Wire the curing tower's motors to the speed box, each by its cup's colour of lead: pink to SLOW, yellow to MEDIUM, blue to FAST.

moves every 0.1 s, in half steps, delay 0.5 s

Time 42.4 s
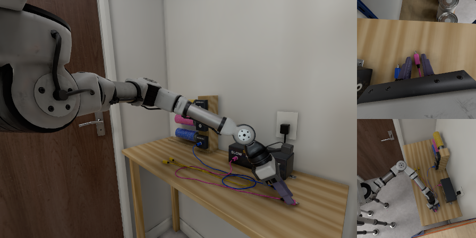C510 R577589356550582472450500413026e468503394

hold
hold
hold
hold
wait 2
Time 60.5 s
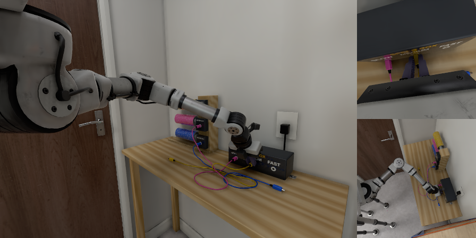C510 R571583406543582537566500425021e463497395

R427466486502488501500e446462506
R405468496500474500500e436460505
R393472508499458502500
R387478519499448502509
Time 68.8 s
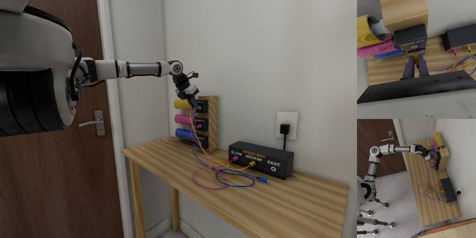C510 R518527457542583537566500425012e414482391

R513500512
R517500514
R518500516
hold
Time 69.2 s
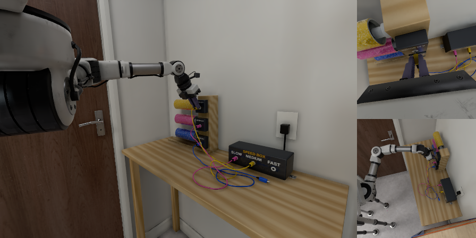C510 R520527459542583537566500425012e417482392

hold
R505500506
R500500500
R499500497
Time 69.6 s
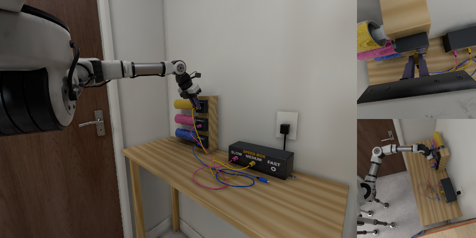C510 R522527459541584536566500425012e419483392

R499500497
R499500497
hold
hold
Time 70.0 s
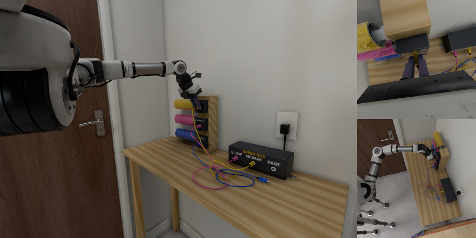C510 R522527460542583537566500425012e418483392

R499500497498500499514
hold
hold
hold
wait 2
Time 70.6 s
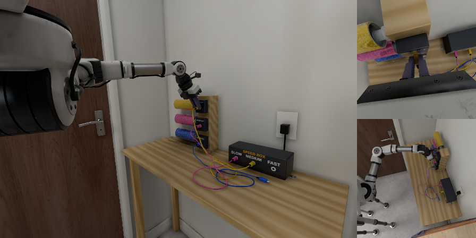C510 R522527460542582538566500425012e418483392

R497488497
R493470489
R497452470500504500500
R508444442500508500500
R528462419502518501500
R546494407502528501500
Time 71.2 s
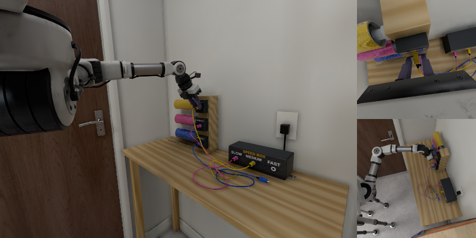C510 R521527459542583537566500425026e418483392

R558528407500536500500
R565546411498540499500
R566558416500540500509
R565562420500540500500
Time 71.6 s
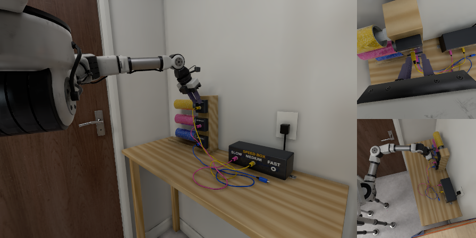C510 R521519453544583536564499423026e415478390

R564564423500538500500
R563568425498538499500
R562570427501538498500
R562572429501540498500
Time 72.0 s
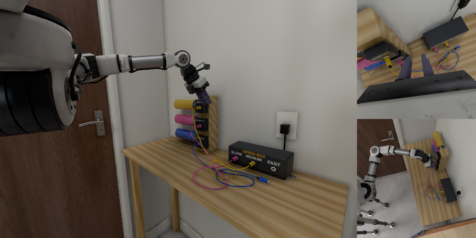C510 R532521435550583526545500411026e416480391

R562572429501540498500
R561574431500538500500
R558576434500538500500
R556580436501538498500
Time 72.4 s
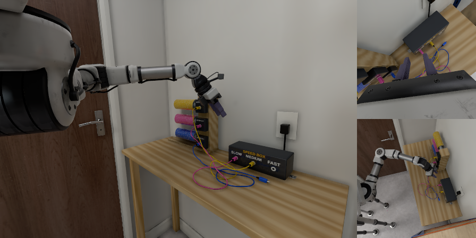C510 R546536417556583509516500401035e425492396

R553584439499538497500
R549588442500536500500
R542588452500530500500
R533586462500522500500
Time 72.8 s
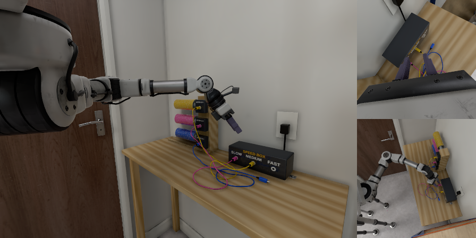C510 R557549405557582496492500400035e434500397

R520570477500512500500
R510550488
R505528497
R502514501
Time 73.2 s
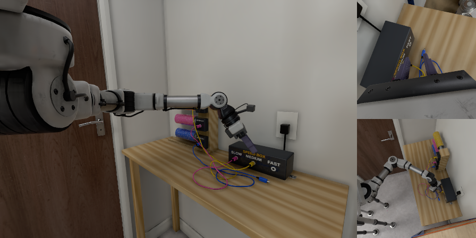C510 R569569391553582479463500407035e449515397

hold
hold
hold
hold
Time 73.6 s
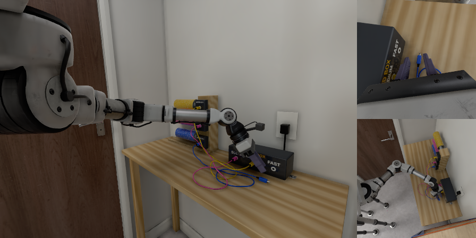C510 R573581386551582475456500410035e453521395

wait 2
R499512496500500500496
R500524494501498498500
R500532494
R501530498498498499500
R500526500
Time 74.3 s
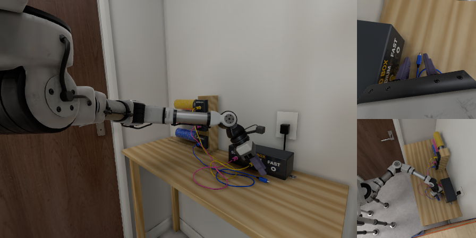C510 R573583386551582475456500410035e453521395

R500518500
R500510500
hold
hold
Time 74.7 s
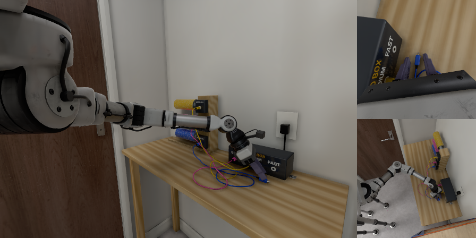C510 R573587385552582476457500410031e453523395

R500498500500500500469
hold
hold
hold
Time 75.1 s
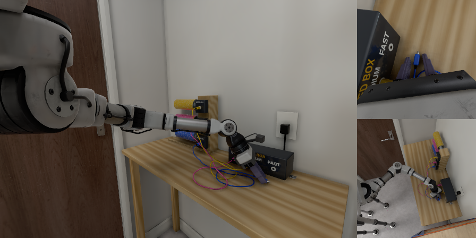C510 R573591385552582475457500410031e453526394

hold
hold
hold
hold
hold
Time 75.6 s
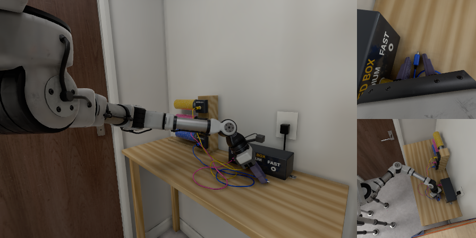C510 R573590385552582475457500410028e453526394

hold
R497488501
R496474501500496500500
R495462503500484500500
R496462501501470498500
R496466499499454497500
R497470497499442497500e483462507
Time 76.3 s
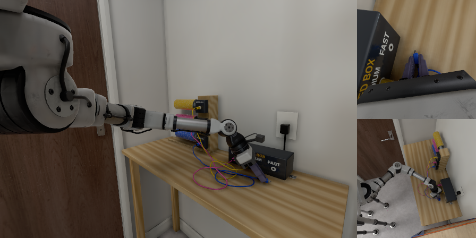C510 R573590385552582475457500410012e453525394

R495474494499434497500e488474505
R495476488499432497500e502492501
R497486484499432497500e516514497
R502494482499432496500
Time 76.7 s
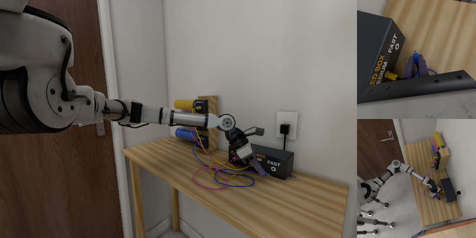C510 R572583386556581483471500404012e450521396

R509508486501434496500
R512514495501438496500
R515518505501448498500
R517518512501460498500
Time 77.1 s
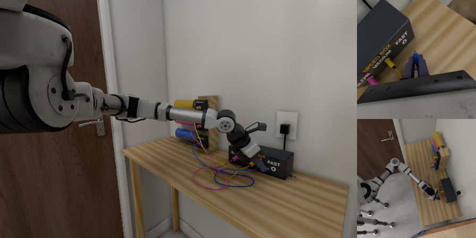C510 R571578384559580509515500401012e448515397

R517516514500476500500
R513514512
R508508509
hold
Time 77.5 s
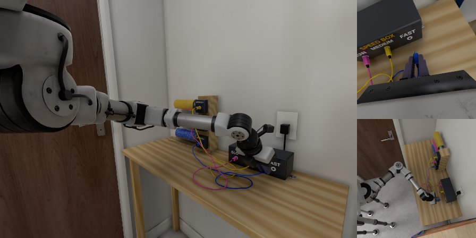C510 R573579382552578534555500417012e456522394

hold
hold
hold
hold
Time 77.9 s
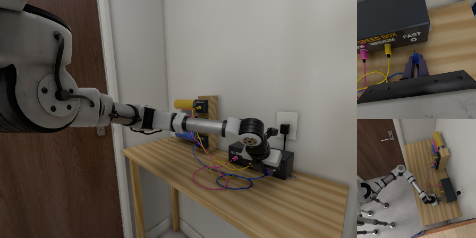C510 R576582384546578542567500426012e464526392

hold
R507502504503500499500
R513504510503502497500
R519504514503502497500
R518504516503502497500
R517502512503502497500
R513500510
R512498510
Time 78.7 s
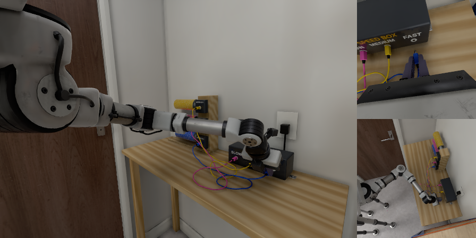C510 R576583385547578542567500425012e464526392

R510500509
R508500509
R508500507
R510500507
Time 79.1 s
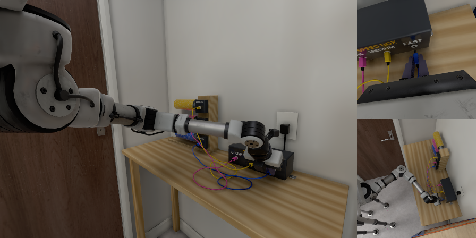C510 R580583388549576543565501424012e466527391

R512500510
R513500510
R515500513
R516502516
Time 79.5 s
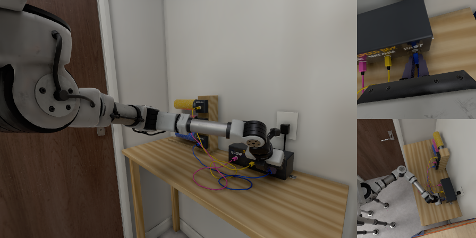C510 R582583389549576543565500424012e467527391

R516502516
R515500513
R515502513501500496500
hold
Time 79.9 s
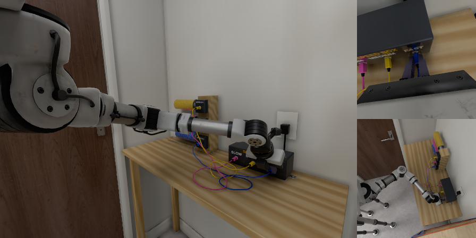C510 R583583390548576543566501424012e468526390

hold
R506500506
R502500501
R499500497
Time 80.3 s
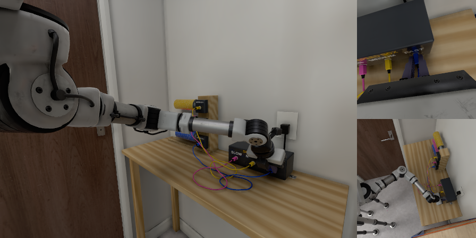C510 R584583391548577542565501424012e469526390

R499500497e499496502
R499500497
hold
hold
R497500497500500500514
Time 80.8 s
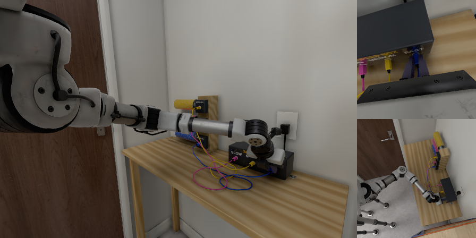C510 R584583391549576543565500424012e468527390

hold
hold
hold
R500496500
R497484497
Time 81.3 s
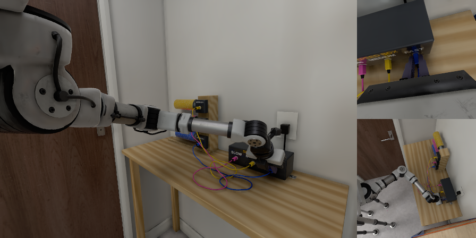C510 R584583391550575543565500424012e468526391

R492464493
R483442486497500503500
R479428481496500505540
R472416477491500510540
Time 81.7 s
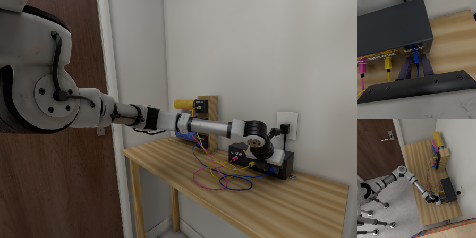C510 R583583390550575543565500424026e467526391

R467412471486500517540
R461410465483502520540
R455414457483502520540
R448422452483500520532
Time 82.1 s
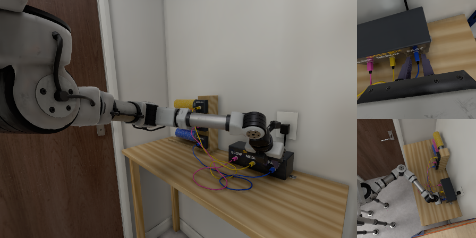C510 R581575388549577542565500424026e466523392

R443432449483500520500
R444448451486500517500
R450464457490500513500
R466486468493500508500
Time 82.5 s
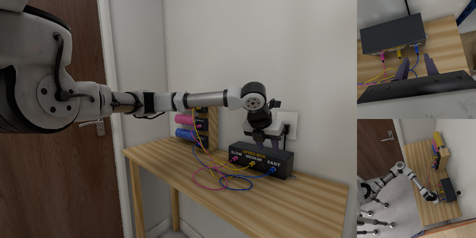C510 R574557382541585535565500424046e465513394

R479500481496500505500
R490508491
hold
hold
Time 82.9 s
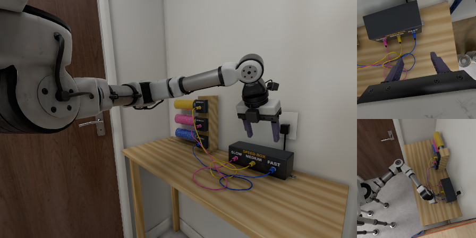C510 R563545372530592526565500424070e464505395

hold
hold
hold
hold
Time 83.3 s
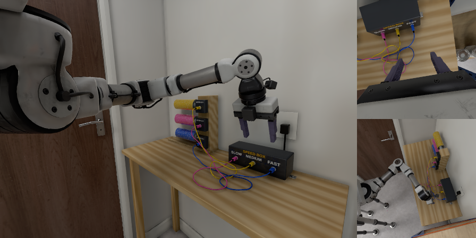C510 R559544369527593524565500424070e463504395

hold
hold
hold
hold
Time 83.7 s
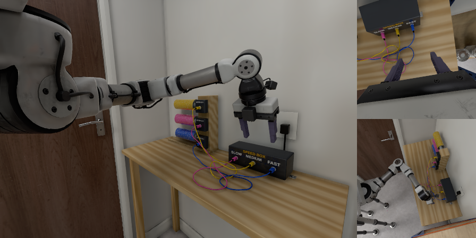C510 R559544369527593524565500424070e463504395

hold
hold
hold
hold
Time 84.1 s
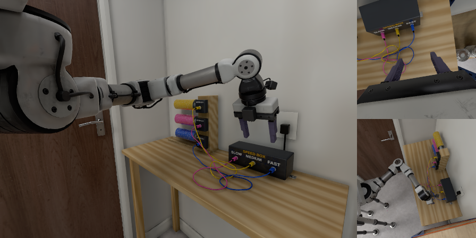C510 R559544369527593524565500424070e463504395

done
